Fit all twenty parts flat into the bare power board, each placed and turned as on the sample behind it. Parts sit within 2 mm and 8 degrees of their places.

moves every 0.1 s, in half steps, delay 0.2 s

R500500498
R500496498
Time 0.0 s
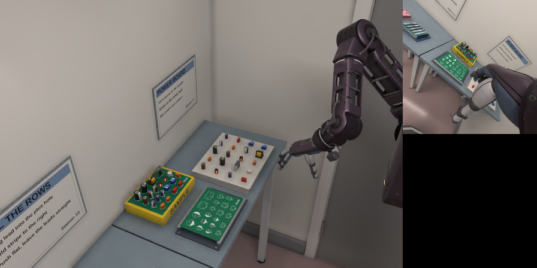C536 R567686457500600500410500544081t513490603i518589604m503590605r489590602l476588586e607607502

R500488498e500488500
R500476498e500476500
R500466498e498464500
R500456498e500458500
R500446498e504452502
R500444498e506450502
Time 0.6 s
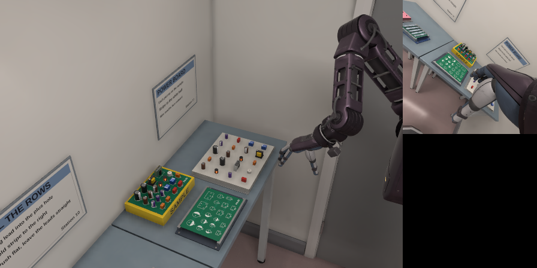C536 R567682457500600500410500544081t513490603i518589604m503590605r489590602l476588586e607603502

R502450500e504452500
R500454500e500454500
R500456498e498456500
R500456498e498456500
R500454498e500454500
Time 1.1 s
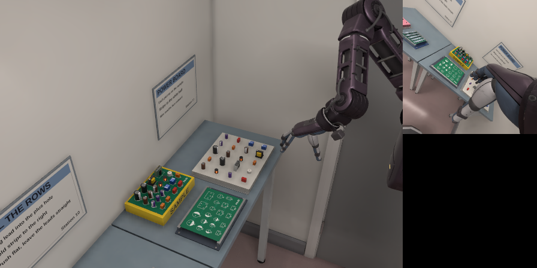C536 R567669457500600500410500544081t513490603i518589604m503590605r489590602l476588586e608590502

R500454498e500454500
R500456498e500456500
R500458498e500456500
R500456498e500456500
R500456498e500456500
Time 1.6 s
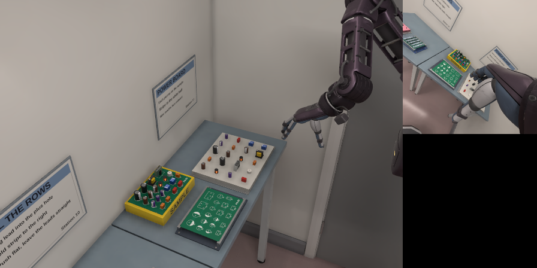C536 R567657457500600500410500544081t513490603i518589604m503590605r489590602l476588586e608577502

R500458498e500458500
R500458498e500458500
R500458498e500458500
R500458498e498458500
R502460498e498456500
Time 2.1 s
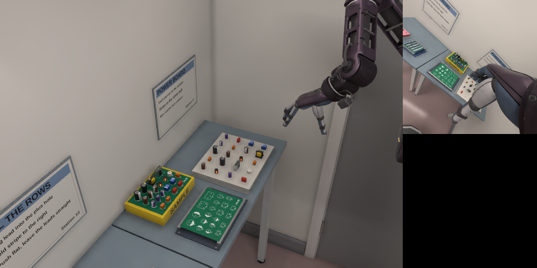C536 R567647457500600500410500544081t513490603i518589604m503590605r489590602l476588586e608568502

R502464498e494458498
R500474498e494466498
R500486498e496482498
hold
hold
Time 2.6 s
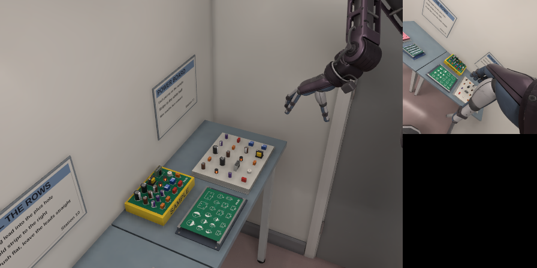C536 R567638457500600500410500544081t513490603i518589604m503590605r489590602l476588586e607558502

hold
B503502501
B511506503
R496500498 B521512506
B531517508
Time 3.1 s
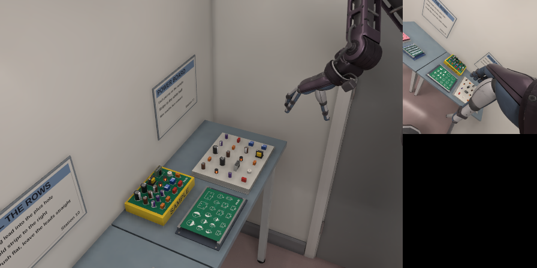C536 R566637457500600500410500544081t513490603i518589604m503590605r489590602l476588586e606557502

B540522511
B548527513
B553530514
B555531515
B556532516
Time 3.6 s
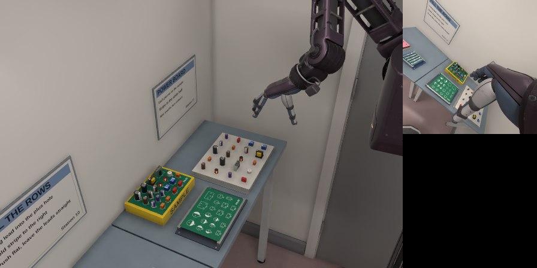C536 R542637452500600500409500541081t513490603i518589604m503590605r489590602l476588586e584558499

B555531515
B552530514
B546526513
B540523511
B532518509
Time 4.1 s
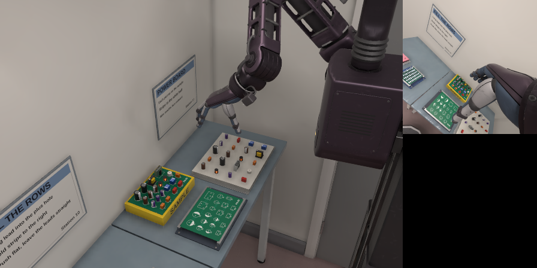C536 R507637443500600500406500535081t513490603i518589604m503590605r489590602l476588586e546557492

B521512506
B511505503
hold
hold
hold
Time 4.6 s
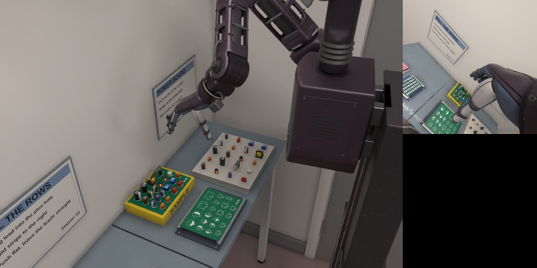C536 R492637438500600500406500533081t513490603i518589604m503590605r489590602l476588586e528557488

hold
hold
hold
hold
hold
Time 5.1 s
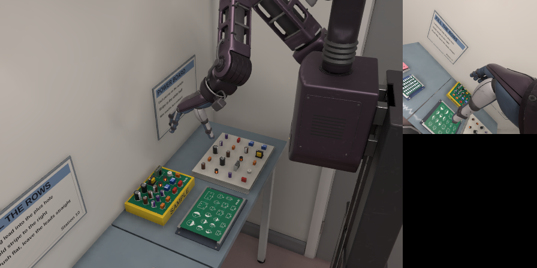C536 R493637439500600500406500533081t513490603i518589604m503590605r489590602l476588586e528557488

hold
Ri499500500m500493500r500498500
Ri497500500m500474495r500479500l501492504
Ri496500500m501455478r501454487l503466504
Ri496500500m502456461r502450465l506448486
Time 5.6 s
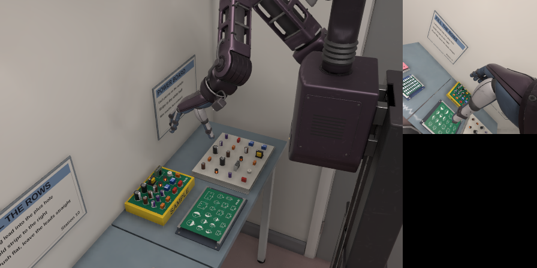C536 R493637439500600500406500533081t513490603i517589604m503580605r489584603l477586587e528557488

Rm501474463r502467454l505456465
Rm501491479r501489469l503478463
Rm500499493r501498486l500497479
Rm500500498r500500496l500500493
Rr500500498
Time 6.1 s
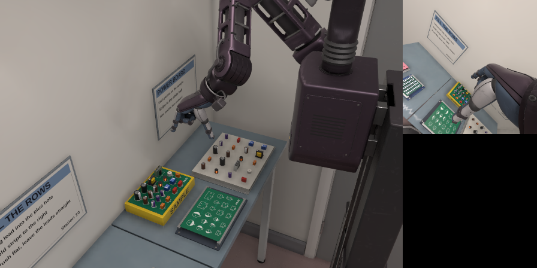C536 R493637439500600500406500533060t513489603i513588604m505537564r491534559l482532556e528557488

R500500496500498500500l500500497
R501500490498496498500r500500499
R501500482494490494500l501500498e487516513
R502500474491486489500l501500499e480526523
R500500470489482487500e476534528
R498496464485476487500e474542532
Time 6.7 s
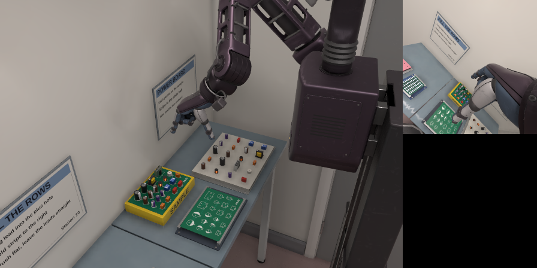C536 R493637437502600498405502530060t513489603i513588604m505537563r492534556l482533551e527559489

R497492460481472487500e471552538
R493488459477470486500e469562544
R489484463475466486500e469572548
R482478469471466490500e470582550
R473476478466466492500e474596554
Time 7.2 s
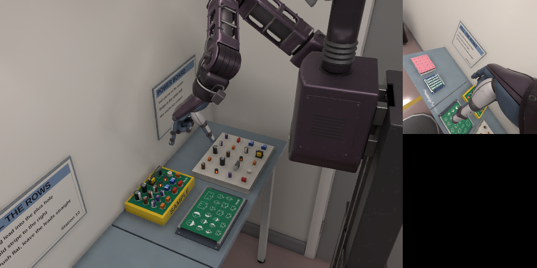C536 R493635427517597485402518505060t513489603i513588604m505537563r492534555l482533550e518573500

R465474492464468496500e482604557
R455476507464468500500e490612557
R446482526462472505500e498622554
R437492548461478509500e512626557
R429506571463486513500
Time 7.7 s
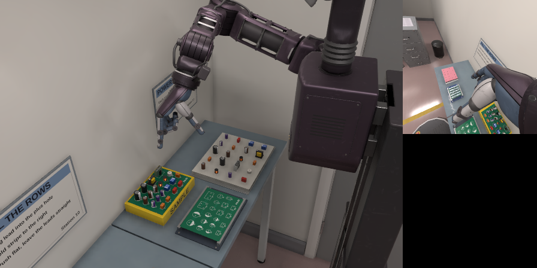C536 R486629424528590466405520474060t513489603i513588604m505537563r492534555l482533550e514594510

R425526593467492516500e537630549
R428546613471498520500e547640539
R435572634477504520500e564638536
R447596651483510521500e578620535
R465618664491516521500e590612530
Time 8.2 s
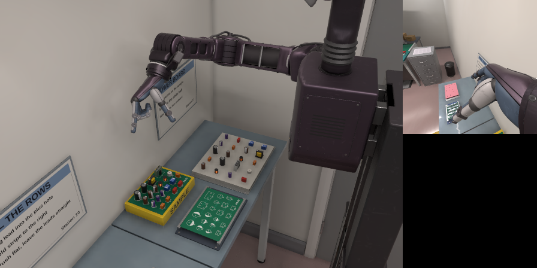C536 R468632443524579443408499460060t513489603i513588604m505537563r492534555l482533550e521625523

R486636673499520520500e598600527
R512648677507520519500e605586521
R538656679515520513500e609572518
R564658677523520510500e611558514
R586652670530520508500e611542514
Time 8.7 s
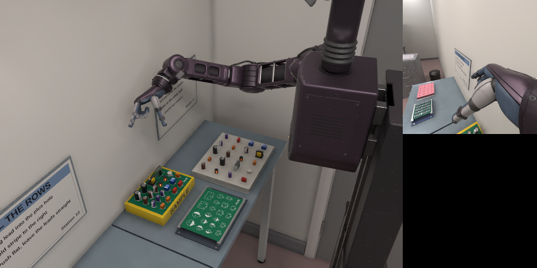C536 R460662485502576436406480473060t513489603i513588604m505537563r492534555l482533550e543652531

R605642662532516504500e609530512
R620630653536512500500e604518509
R629614641536510496500e596508507
R632594627536506495500e586498506
R630576613537502493500e576492505
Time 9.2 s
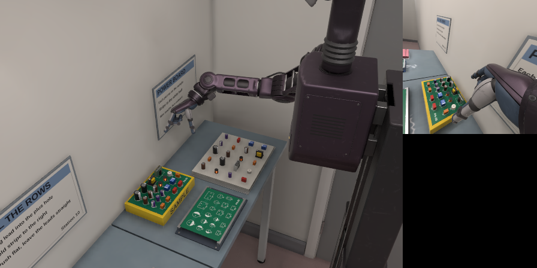C536 R481700529489589456404479483060t513489603i513588604m505537563r492534555l482533550e571662534

R625562601535500490500e568488505
R616548588533500488500e558486504
R601534573529498490500
R586524558523496492500
R571518547519496491500
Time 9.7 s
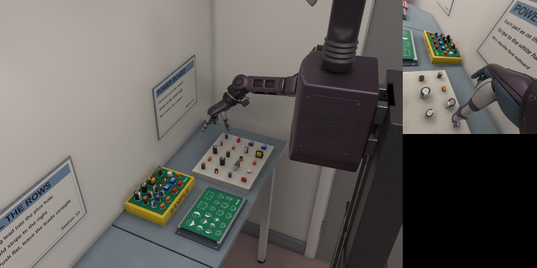C536 R513719559493598484402490482060t513489603i513588604m505537563r492534555l482533550e590661535

R554510536515496493500
R537506523510498495500
R519502509
hold
hold
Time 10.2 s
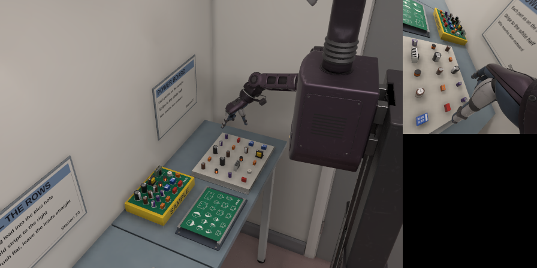C536 R530723571499600499402499478060t513489603i513588604m505537563r492534555l482533550e597657536

R498498498
hold
R498498498
hold
R498498496
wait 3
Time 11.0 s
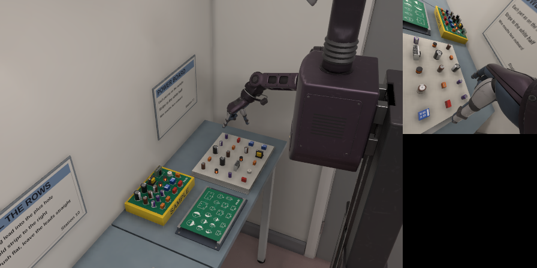C536 R531723571500600499402500478060t513489603i513588604m505537563r492534555l482533550e598657536

R502500498502506500500t500509501i500490501
R504502496502512500500t500512501i500488501
R511508493500518500500t500515501i500487501
R515512491500522500500t500512500i500489500
R519516491500524500500t500512500i500489500
R521516491500524500500t500513500i500490500
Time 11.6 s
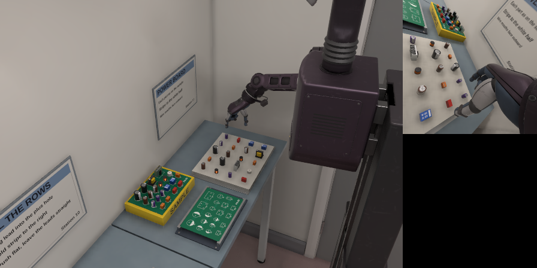C536 R532724571500600500401500485043t513501605i513576606m505537563r492534555l482533550e600657535

R523518490500524500500t500501500i500499500
R523518490500524500500t501514498i501487498m500500498r500500499l500500499
R523518490500524500500t500501500i500495500m500500499r500500501l500501500
R521516489500524500500t500503500m501500500r500500501l500501500
R521514489500524500500t500511498i501488497r500500499
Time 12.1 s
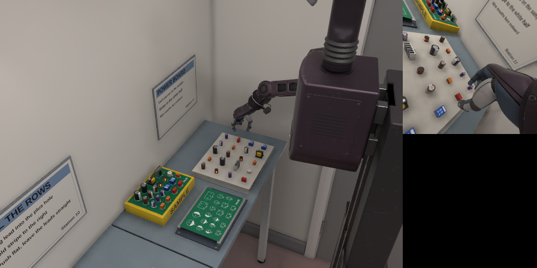C536 R538729569500600500400500508019t513517604i513560605m505537562r492534555l482533550e609658531

R521508491502524498500t500501500i500501500m500500501r500500499l500499500
R521504491502524498500r500500499l500499500
R521502491500524500500r500500501
R519504491500524500500i499503500
R517510491500524500500
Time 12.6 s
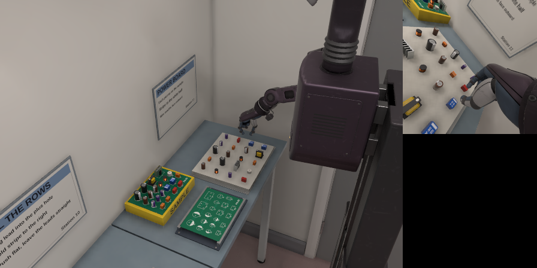C536 R544731567500600501404500529015t513520604i513559605m505537562r492534555l482533550e615657528

R513520493500520500500
R508532495500516500500
R502536498
R500534498
R498524498
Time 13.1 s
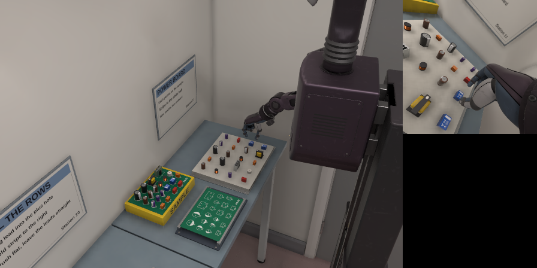C536 R547735566500600500410500544017t513519604i513560605m505537562r492534556l482532550e617661523

R498516498
R498510498
hold
R500502498
hold
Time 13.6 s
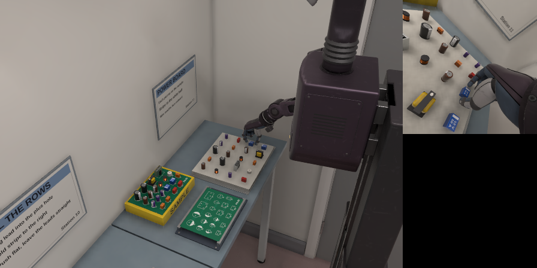C536 R547741566500600500411500545017t513519604i513560605m505537562r492534556l482532550e614664522

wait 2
Rt500505500i500496500
hold
Rt500505500i500496500
Rt499504500i500495500
Rt499504500
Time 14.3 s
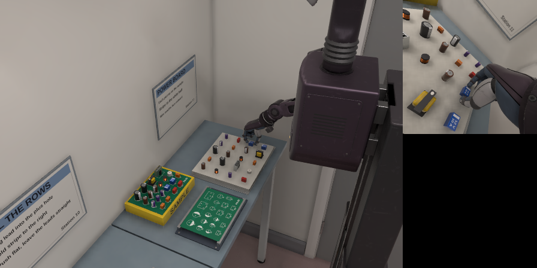C536 R547742566500600500411500545012t513522604i513557605m505537562r492534556l482532550e614664522

Ri501495500
Rt501504499i501495499
Rt502515495i502485495m500500498r500500498l500501498
Rt503525489i504476489m500500497l501500498
Rt503528488i505473487r500500497
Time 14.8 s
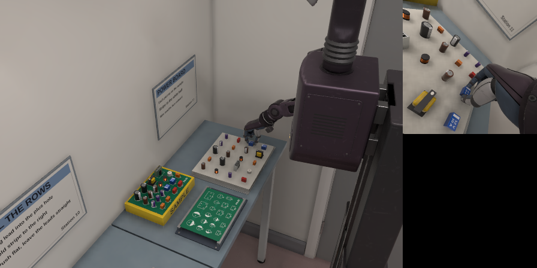C536 R547742566500600500411500545008t512525605i513554606m505537562r492534556l482532550e614664522

Rt503528488i505473487m500500497l501500498
Rt503527488r500500498
Rm500500497r500500498l500500498
Rr500500498l500500498
hold
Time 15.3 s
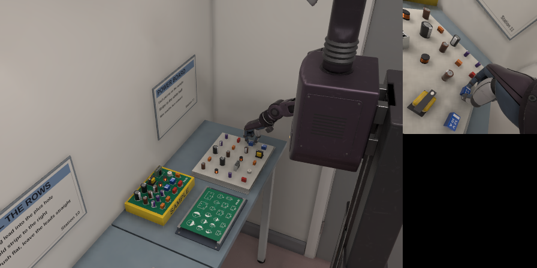C536 R547742566500600500411500545005t512527604i514553605m505537558r492534552l483533547e614664522

R498498498t504527487m500500498r500500498l500501498
R498496498
R498490498
R498484498t505526488i505472486m500500498r500501498l500501499
R498478498
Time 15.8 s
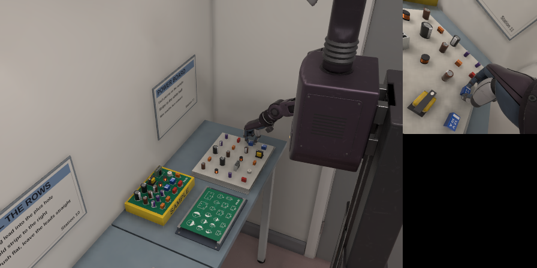C536 R547741566500600500411500545005t512528604i514553605m505537555r492534549l482534544e614664522

R498468498
R498460496
R493458483500488500500
R486462465500474500500t502527488m500501499r499501499l500501499
R474472436500460500500
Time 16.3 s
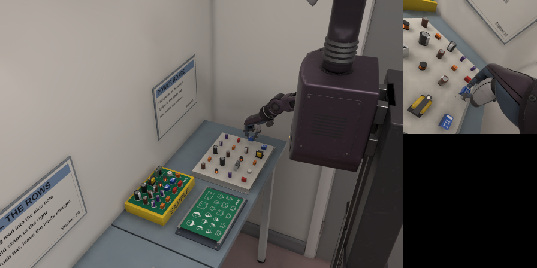C536 R547734566500600500410500544005t514527604i513552605m505537553r492534548l482535543e617662522

R464482409500450500500
R456490389500446500500
R451496374498444500500
R449500368498444500500
R447500366498444500500e470526502
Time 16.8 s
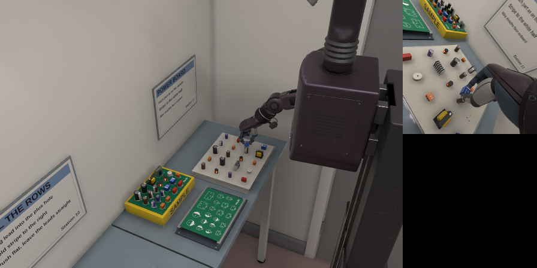C536 R540729546500600501400500508005t514527604i513552605m506538553r491535547l482536543e619655526

R447500368500444500500e462534497
R447500368500444500500e452538495
R449500368498444500500e444542492
R449500368498446500500
R447500368498446500500
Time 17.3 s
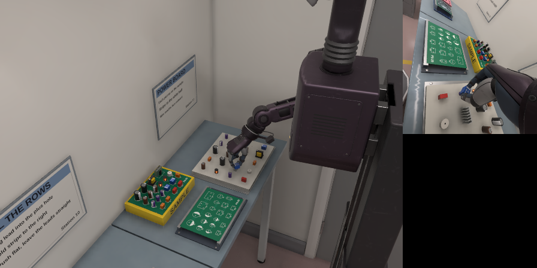C536 R527729513500600501408501461005t514527604i513552605m506538553r491535547l482536543e611662526

R447500368500444500500
R452506378500444500500
R457516393498446500500
R467534420498454500500
R480546448498464500500
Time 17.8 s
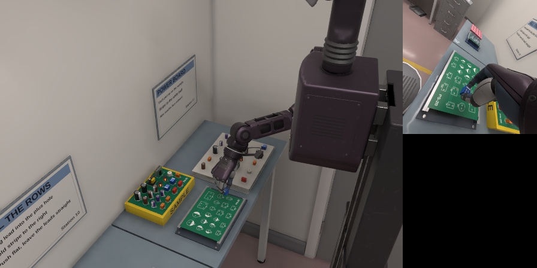C536 R515730482500600501437501423005t514527604i513552605m506538553r491535547l482536543e593674520

R490538473500478500500
R497518490
R500506498
hold
R500502498
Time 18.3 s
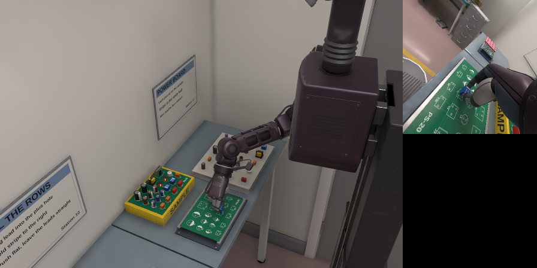C536 R512738472500600500455500411005t514527604i513552605m506538553r491535547l482536543e580679515

Rt501527488r500501500
hold
hold
hold
hold
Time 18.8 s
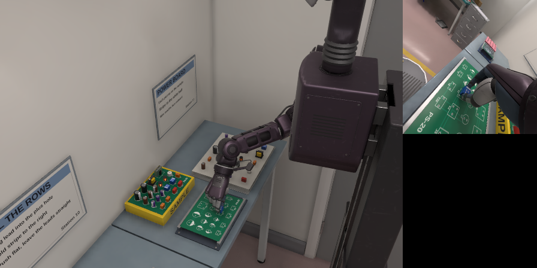C536 R512738472500600500455500411005t512527604i513552605m506538553r491536547l482536543e580679515

hold
R500500500
hold
hold
R500502498
hold
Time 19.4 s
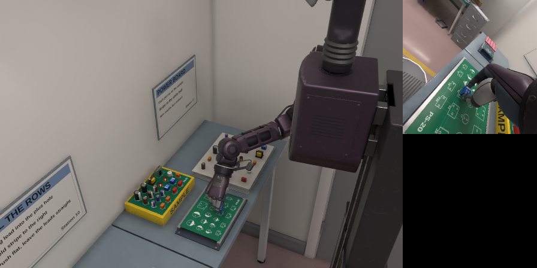C536 R512738472500600500455500411005t511527604i513552605m506538553r491536547l482536543e581679515

hold
R498504498496504500500
R496508498494506502500t505527488
R498508500494506502500
R502504502498502500500
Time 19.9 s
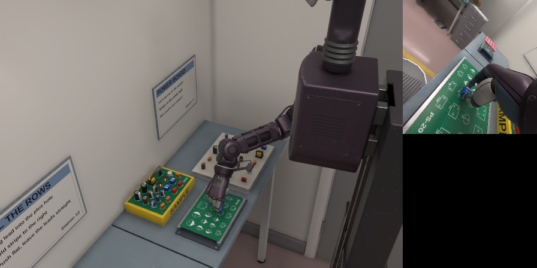C536 R512739472500600499454499411005t511527604i513552605m506538553r491536547l482536543e581679515

R502504502
R498504500
R496504496
hold
R500504496
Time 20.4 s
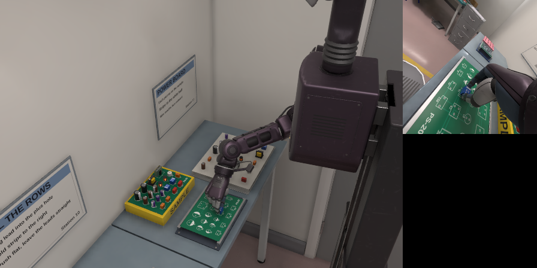C536 R512740473500600497452497412005t513527604i513552605m506538553r491536547l482536543e581679515

hold
R502502498
R502502500
R500504500
R498506498
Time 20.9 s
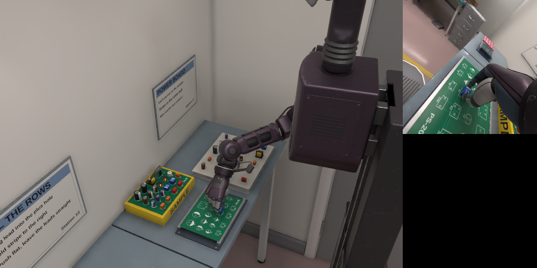C536 R512740472500600497452497412005t512527604i513552605m506538553r491536547l482536543e581680514

hold
hold
hold
R500508498
R500510498
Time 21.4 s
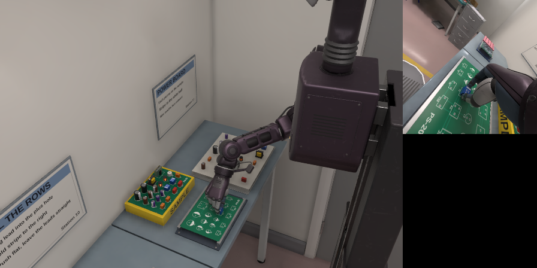C536 R512740472500600497452497412005t513527604i513552605m506538553r491536547l482536543e581680514

hold
hold
hold
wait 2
R500510496504498498500
R498512496506496496500
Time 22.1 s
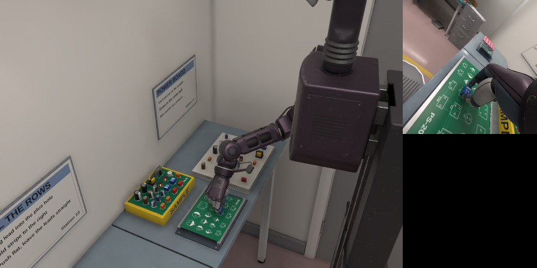C536 R512740473499600497452497412005t513527604i513552605m506538553r491536547l482536543e581680514

R498516496
R498520496i505474487
R500524498i505476488
R502526498
hold
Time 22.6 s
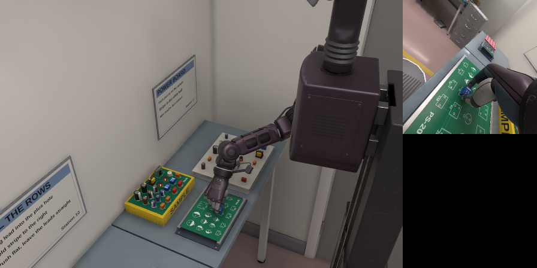C536 R511741472500600499454499411006t513525604i513550604m506538552r491536547l482536543e580680514

hold
R500518498500500498500
hold
R500510498t503528487i505475488
R502504498
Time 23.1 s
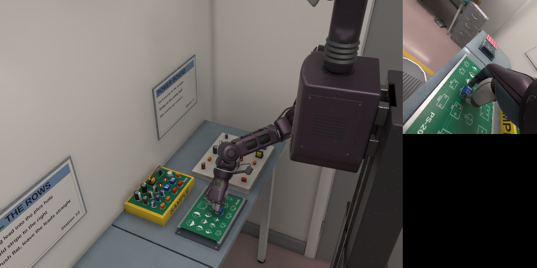C536 R511742472501600500453500412005t513527604i513550604m506538552r491536547l482536543e579680513

R500498498
R500496498
R500496498
hold
hold
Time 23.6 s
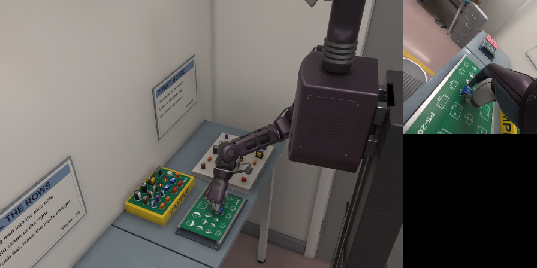C536 R511742472502600500454500411006t512526604i513552605m506538552r491536547l482536543e580680514

hold
R500504498500500502500t506537480i508465479
R500510498500502504500t506539477i508464476
R500516498t506540477i508463476
R500520498t506540476e503506486
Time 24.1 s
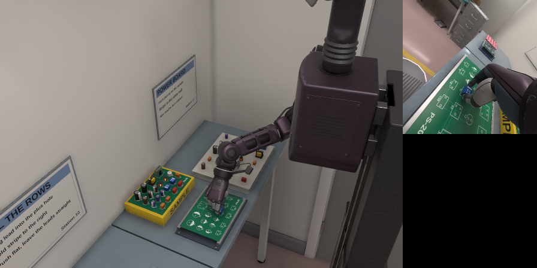C536 R511742472501600499453500412006t512526604i513551605m506538552r491536547l482536543e580680514

R500528498
R500532498
R502534498
hold
hold
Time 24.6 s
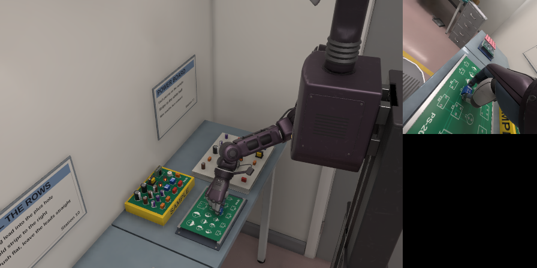C536 R511742472499600499452499412005t512527604i513551605m506538552r491536547l482536543e580680512

R502532498
R502522498
R502512498
R502506498
R500500496
hold
R500500496
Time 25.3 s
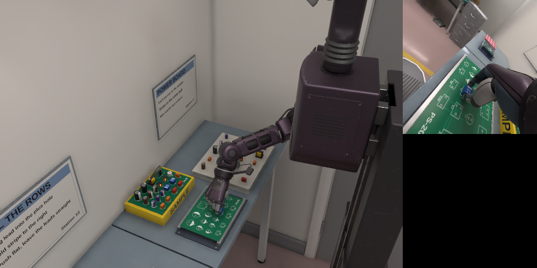C536 R511742472500600499453499412005t512527604i513552605m506538552r491536547l482536543e581681513

hold
hold
Rt503522491i504479491
Rt500499500i500499500
Rt500498500i500502500
Rt500497500i500504500
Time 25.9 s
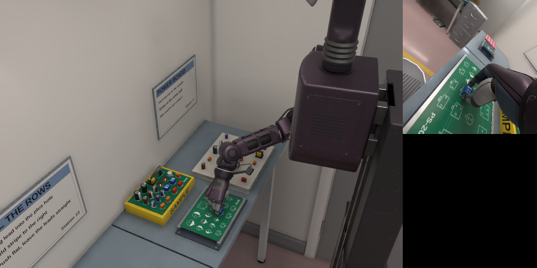C536 R512742472500600499453499412005t512527604i513552605m506538552r491536547l482536543e581680513

Rt500494500i500507500m500500502r500500501l500499501
Rt501494500i500507500m500499506r500500503l501498503
Rt501496500i500503500m500498506r500499503l501498505
Rt501499500m500499506r500498506l500499503
R500498500m500500504
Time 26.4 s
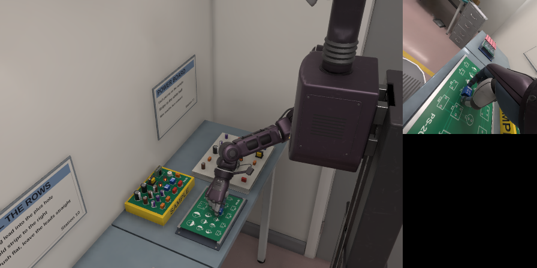C536 R512742472500600499453499412015t512520604i513559605m506537555r491536548l482535544e581680513

R500492500m500500503r500500503l500500501
R500486500r500500502
R500480498m500500501l500500501
R504470504l500500501
R511462519l500500501
